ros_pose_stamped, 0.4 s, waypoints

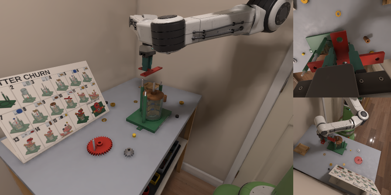R 778 34 239, 1 0 -100, 1 -100 0, 31. Base. Camera 359 724 472, 45 -76 -46, -84 -53 6
pose: {position: {x: 0.7776, y: 0.0342, z: 0.2388}, orientation: {x: -1.000, y: -0.005, z: -0.003, w: 0.001}}
gripper: {position: 0.0313}
base: {forward: 0.0000, left: 0.0000, turn_left: 0.000}

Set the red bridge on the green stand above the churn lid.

pose: {position: {x: 0.7299, y: 0.1322, z: 0.2358}, orientation: {x: -1.000, y: -0.005, z: 0.000, w: 0.001}}
gripper: {position: 0.0001}
base: {forward: 0.0000, left: -0.0001, turn_left: 0.000}
